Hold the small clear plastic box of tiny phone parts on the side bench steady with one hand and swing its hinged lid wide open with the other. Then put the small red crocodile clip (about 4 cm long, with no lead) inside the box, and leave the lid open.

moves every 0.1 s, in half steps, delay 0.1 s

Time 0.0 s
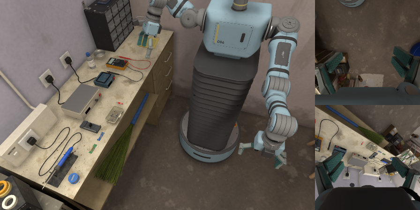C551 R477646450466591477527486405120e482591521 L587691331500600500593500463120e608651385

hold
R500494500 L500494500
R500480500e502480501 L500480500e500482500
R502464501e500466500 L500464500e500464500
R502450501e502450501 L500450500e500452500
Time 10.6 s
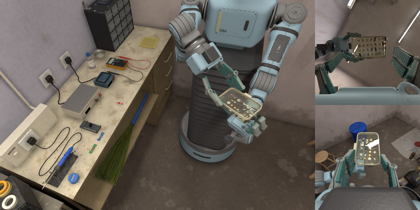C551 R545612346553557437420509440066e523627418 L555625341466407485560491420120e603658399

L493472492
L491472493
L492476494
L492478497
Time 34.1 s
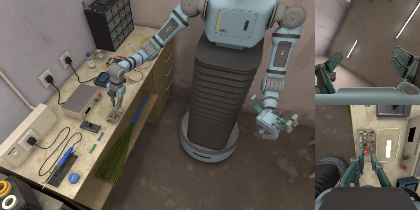C551 R434706421472595488412479542019e482664477 L586635350466407485559491420120e625679414

R537460524477498530540
R540466526478498528540
R542470528479498527530
R537476524484500520500
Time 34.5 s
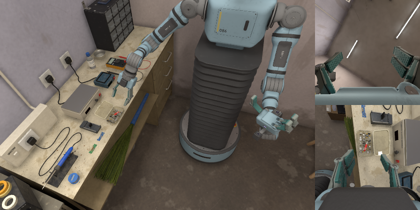C551 R442698426451583473418466545080e482665499 L586635350466407485559491420120e625679414

R529484518489500514500
R518492509494500508500
hold
hold
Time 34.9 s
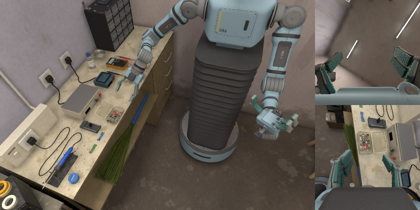C551 R446696429445578469420463547080e482664505 L586635350466407485559491420120e625679414

R500500500
hold
hold
hold
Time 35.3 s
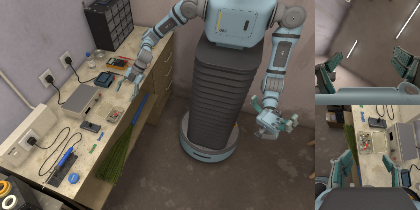C551 R446696429446578469420463547080e482664505 L586635350466407485559491420120e625679414

hold
hold
hold
hold
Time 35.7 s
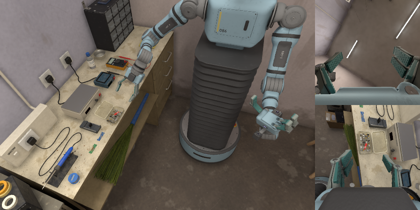C551 R446696429446578469420463547080e482664505 L586635350466407485559491420120e625679414

done
